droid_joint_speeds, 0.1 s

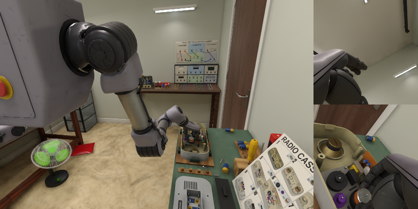R joints 13 9 72 -29 -67 68, 517 -436 56, 2 -5 -100, 48 -87 5, 23, tips 14 26 124, 22 64 125, 5 64 125, -12 43 56, -28 40 51. L joints -52 10 140 10 30 0, 311 270 381, 98 -14 -16, -17 -4 -98, 96, tips 15 12 123, 26 -105 124, 5 -106 125, -16 -106 122, -40 -102 103. Torso joints 587. Base. Camera -321 -391 590, 92 17 -35, 17 -98 -4

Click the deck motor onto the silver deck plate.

[0.00, 0.00, 0.00, 0.00, 0.00, 0.00, 0.92, -0.022, -0.150, 0.080, 0.010, 0.074, 0.030, 0.000, 0.075, 0.042, 0.000, 0.000, 0.000, 0.000, 0.000, 0.000, 0.00, 0.00, 0.00, 0.00, 0.00, 0.00, 0.00, 0.000, 0.000, 0.000, 0.000, 0.000, 0.000, 0.000, 0.000, 0.000, 0.000, 0.000, 0.000, 0.000, 0.000, 0.000, 0.000, 0.000, 0.000, 0.00]
